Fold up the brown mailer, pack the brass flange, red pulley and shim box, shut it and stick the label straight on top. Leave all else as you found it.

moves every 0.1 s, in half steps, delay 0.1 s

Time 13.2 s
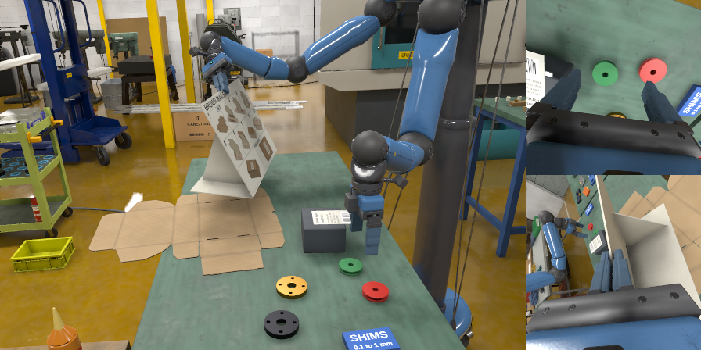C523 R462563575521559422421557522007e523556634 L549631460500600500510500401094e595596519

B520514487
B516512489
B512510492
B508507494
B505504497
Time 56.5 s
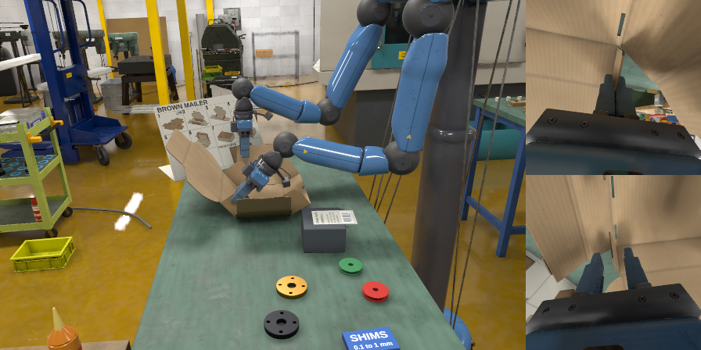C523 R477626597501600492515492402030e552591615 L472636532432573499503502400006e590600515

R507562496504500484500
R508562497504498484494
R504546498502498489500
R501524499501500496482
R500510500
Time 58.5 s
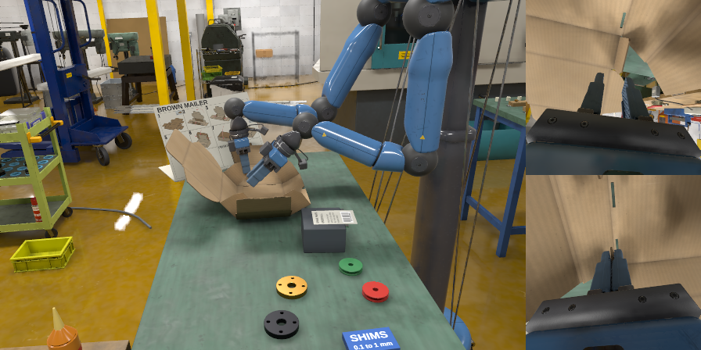C523 R479639596512599495515493401006e550589614 L486619534428569499505503400030e601600513

L606454506502494515500
L628498491502494515500
L628536486502494515500
L610562490503494514500
L576580497505496515500
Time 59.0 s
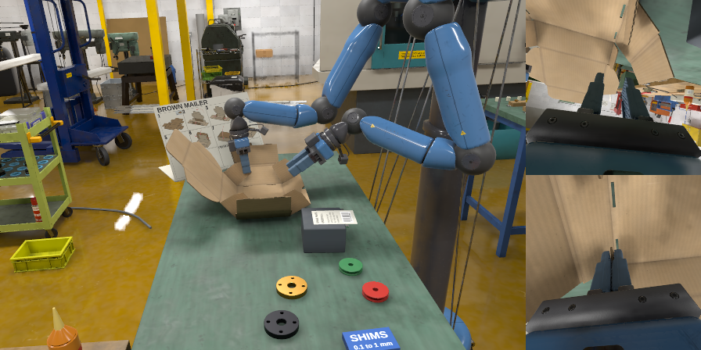C523 R479640596512599495515493401006e550590614 L520618533419558495511507401030e631589487

L541588506503496517500
R501504501 L519564509
L506526505502500504500
hold
hold
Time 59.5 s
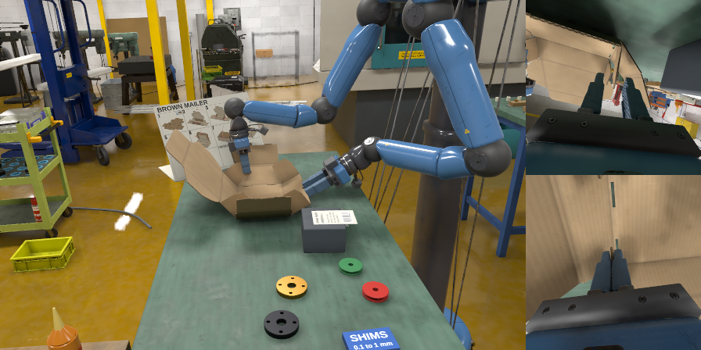C523 R479639596512599495515493401006e550590614 L526631534414550495512510401030e628586478

hold
hold
L500500500
L501500501499498499500
hold
L500500500500500500500
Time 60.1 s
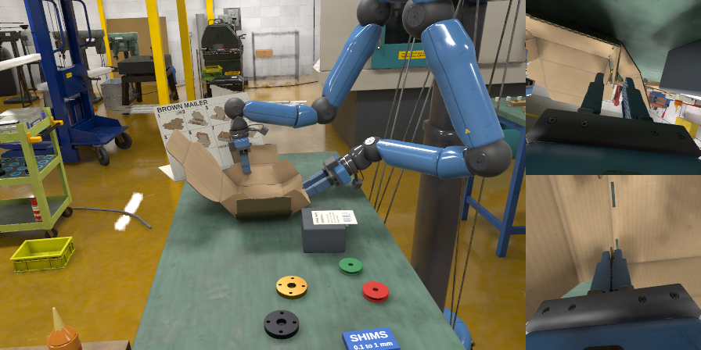C523 R479640596512599495515493401006e550590614 L527631534414551494512509401030e627587477

hold
hold
L497504500500500503500
L490512499502500504494
L467522497502500504500
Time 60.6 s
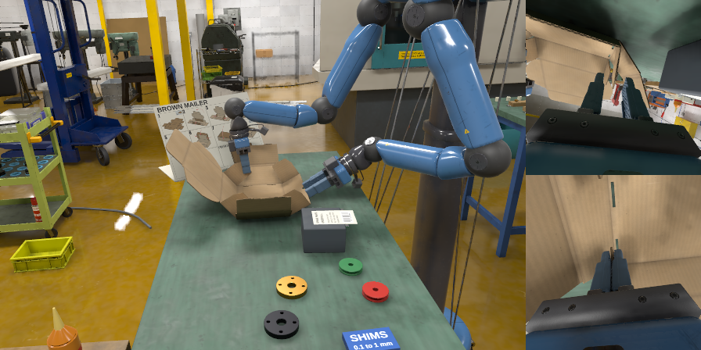C523 R479640596512599495515493401006e550590614 L526632534413550494512510401030e628587478

L449528496500500503488
L462520497
L482508499500500500478
hold
hold
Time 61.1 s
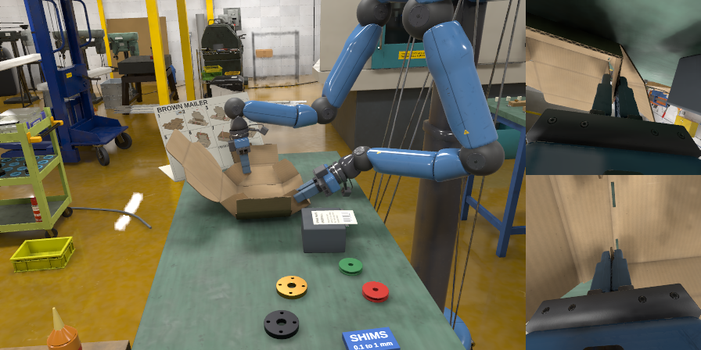C523 R479640596512599495515493401006e550590614 L518636534413548494512510401006e629590487

hold
L497500500500500497500
R504504496504506504500 L487500499499500480500
R507506493509512508500 L477498498499502460500
R505508491509512511500 L472498501500504453500
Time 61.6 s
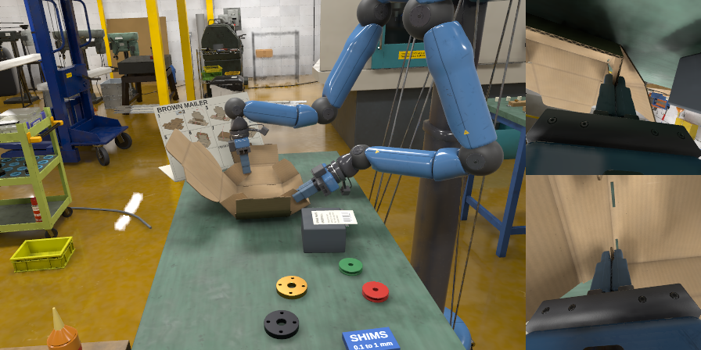C523 R479640595510599497512496401006e552591613 L516636533418557494513509401006e628592494

R505508491509512511500 L472500504500504453500
R505508491507514510500 L472502504500504453500
R505508491506514511500 L470504502500504453500
R505510491506514511500 L470508502501504452500
R507510490506514511500 L473512502501502452500
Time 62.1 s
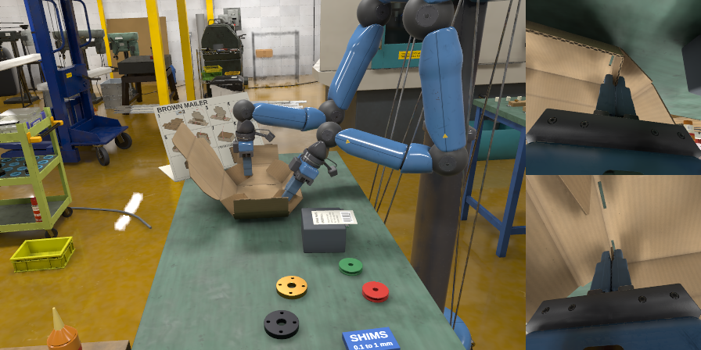C523 R480641593498600505499505400006e558593612 L509636534451587498510503401003e609599510

R505508488506514511500 L475518501500502453500
R505508488506514511500 L475520501500502453500
R505508488505514510500 L476524499500502453500
R507510490503512511500 L480526501501504458500
R508516494501508523500 L489520500501502476500
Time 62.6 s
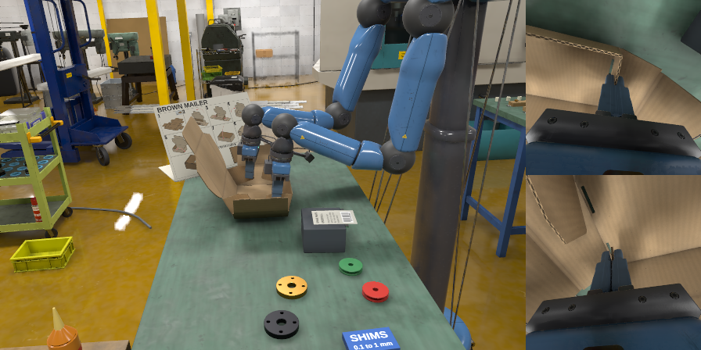C523 R481642591488598513485511402006e563595611 L502639534495600501506501400002e579598518

R511520497497504533500
R513522498496500537500
R511522500496498534500 L501510499
R508518500495498528500
R506516497495500523500
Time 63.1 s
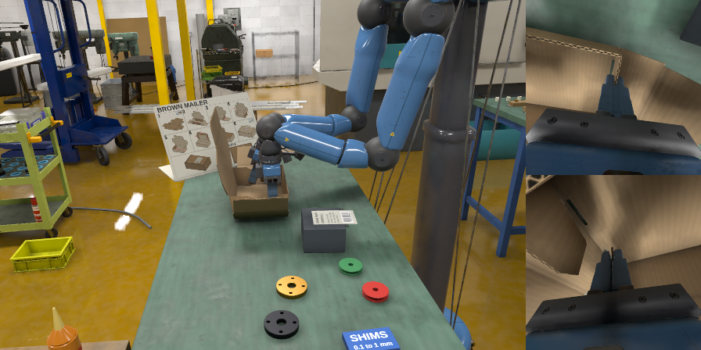C523 R484647591458590512480504402006e582599617 L502640534502600501505501400002e577598518

R503516497496500516500
R503516497497498509500
R501512499497498503500
R501510499
hold
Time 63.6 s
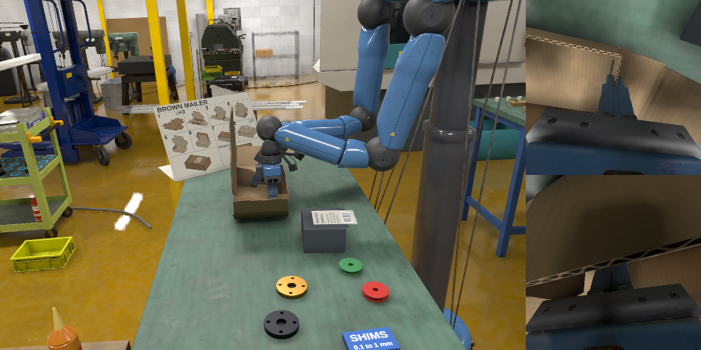C523 R484649590448585512480501402006e586600619 L502640534502600501506501400002e577598518

hold
L500512500497498500524
hold
hold
hold
hold
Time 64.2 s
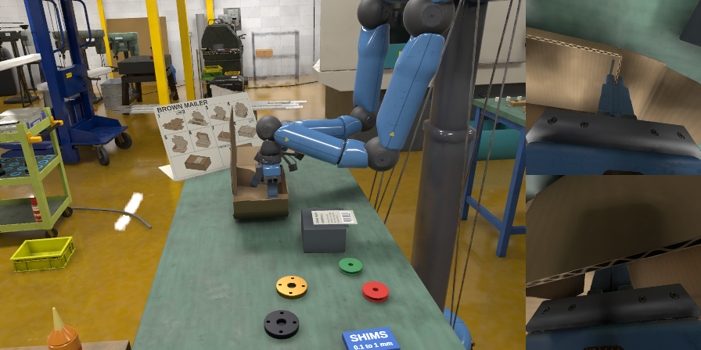C523 R484649590448585512480501402006e586600619 L501640534502600501506501400008e577598518

hold
hold
hold
L499474499502500504500
L499428499502500513500
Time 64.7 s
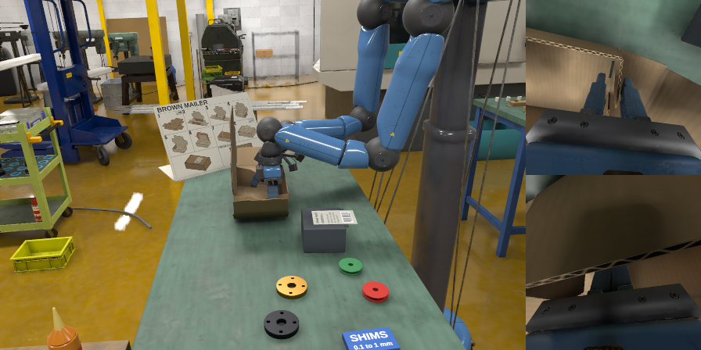C523 R484649590448585512480501402006e586600619 L502641534501600500506500400026e578598518

L501400496506500522509
L507398493514498529500
L506410467525496529518
L493422428538496524500
L481448397544496517527
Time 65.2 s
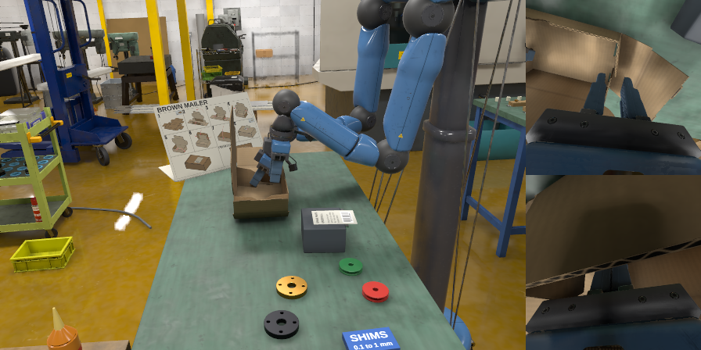C523 R484649590448585512480501402006e586600619 L503615529478596515506517402028e584599514

L473480382544496511500
L469510384543498504512
L470544401542504496500
L472566419545508493500
L475570430547504500500
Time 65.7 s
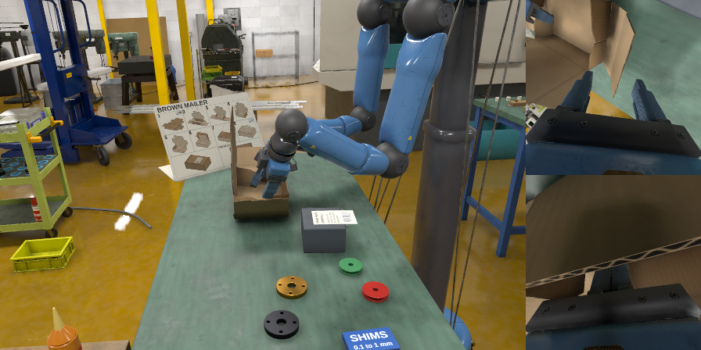C523 R485649590448585511480501402006e586600619 L496617500475581554505556418062e575597502

L480564446546498507500
L487556488534498507500
L493552531521498503500
L496548551516498501500
L498540555517500499514
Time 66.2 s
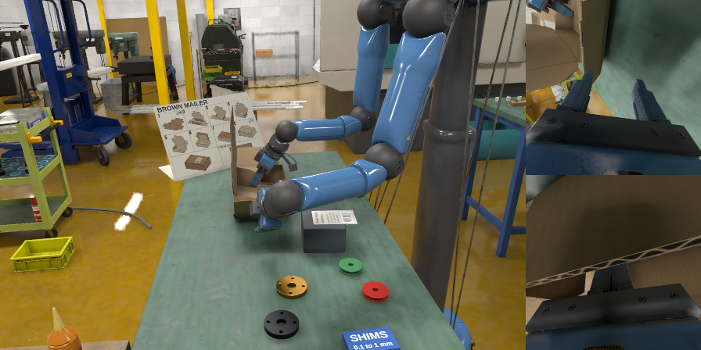C523 R484649590448585512480501402006e586600619 L492633496473557577502581441062e573595497

L497508568521500501500
L496478581524500501522
L494470582518500501500
L496474581513500501500
L496480581510500501500
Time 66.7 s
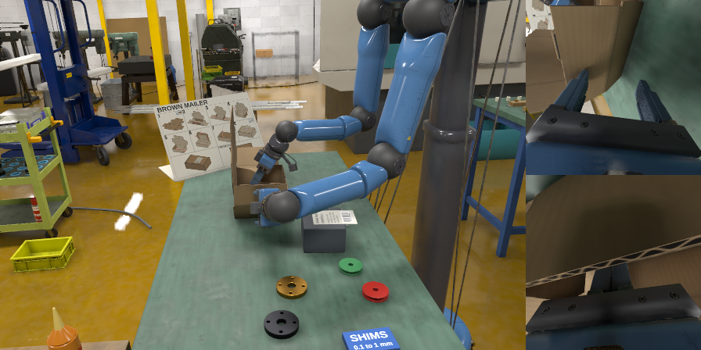C523 R485649590448585512480501402006e586600619 L491631516472542586502590457084e577597504

L496490581508500500492
L496502578
L497510568497500500489
L497512544479500499500
L498510523463500498497
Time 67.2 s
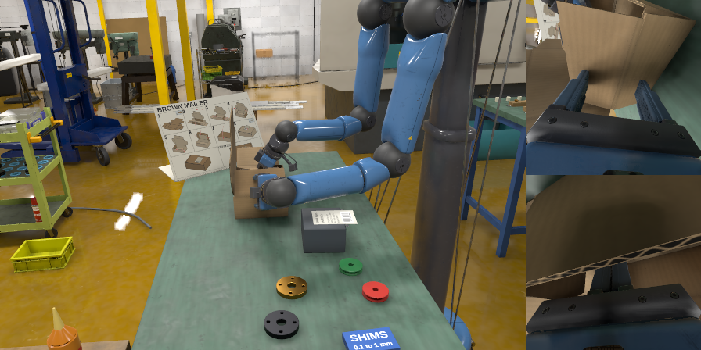C523 R485649590449585511480501402006e586600619 L490631536472541587502591458072e582599509

L498510514458500499500
L499512513458500499496
L498514511458500499500
L499516510459500497495
L499514507456500497500
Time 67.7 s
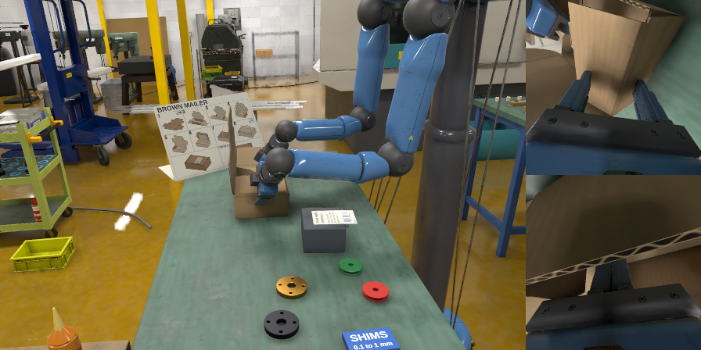C523 R484649590449585511480501402006e586600619 L490633538473572564503567426063e585599512

L499514507456500497494
L499516504458500499500
L499516504459500497495
L499516501459500497500
L499518501459500500492
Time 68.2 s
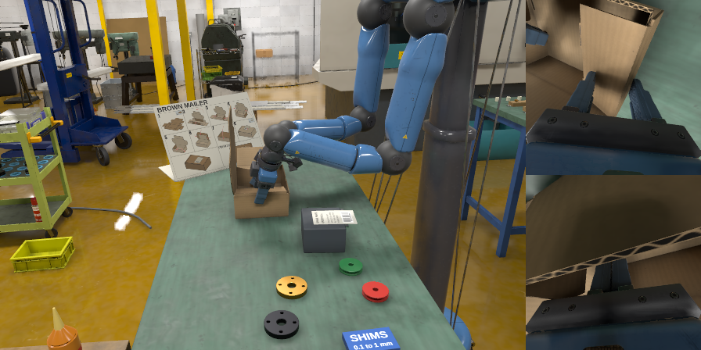C523 R484649590449585511480501402006e586600619 L490636539474592529504531405052e583599515

L497528497455498510500
L497538497457498517500
L498548496475500512497
L497548494495500506490
L495540490500500508491
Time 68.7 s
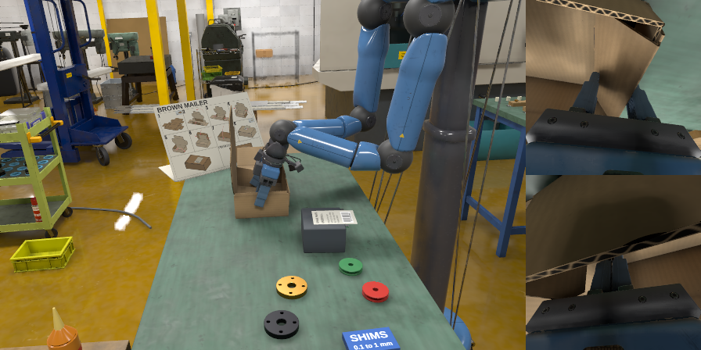C523 R485649591450585512480502402006e586600619 L490644538465594498504499400038e587599517

L494530489501500514483
L495514487498500517500
L494504492499500518490
L493494490498500520490
L493488490496498519490
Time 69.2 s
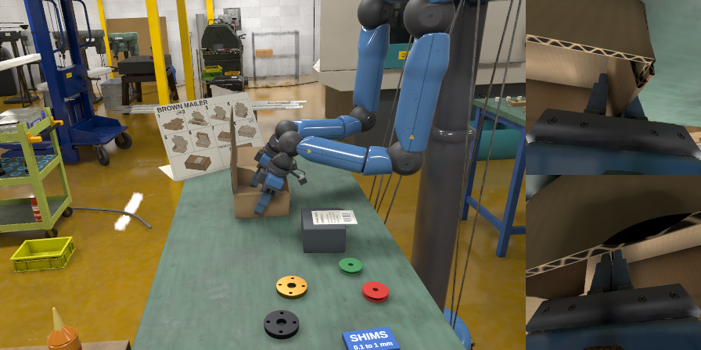C523 R485649590449585512480501402006e586600619 L489646535452587499504501400018e595600514

L494490492498498511491
L497496494499500504492
L497500494499500501493
L497500497499500501493
L497500497500500500493
